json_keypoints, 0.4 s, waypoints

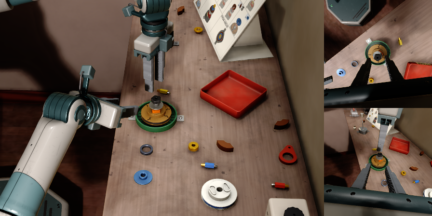R 519 -206 155, 47 67 -57, 82 -58 0, 46. L 608 -83 131, 0 0 -100, 57 82 0, 44. Base. Camera 513 -1127 951, 8 75 -66, 99 -11 0
{"right": {"points": [462.6, -286.2, 223.2, 492.3, -186.6, 154.6, 546.5, -224.9, 154.6]}, "left": {"points": [607.9, -83.0, 251.5, 625.9, -56.6, 131.5, 589.2, -109.1, 131.5]}, "base": [0.0, 0.0, 0.000]}

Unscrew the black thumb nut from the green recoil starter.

{"right": {"points": [462.7, -286.2, 223.4, 492.4, -186.7, 154.8, 546.6, -225.0, 154.7]}, "left": {"points": [611.6, -89.0, 197.0, 640.8, -74.9, 77.2, 583.2, -102.7, 76.9]}, "base": [0.1, 0.0, 0.000]}
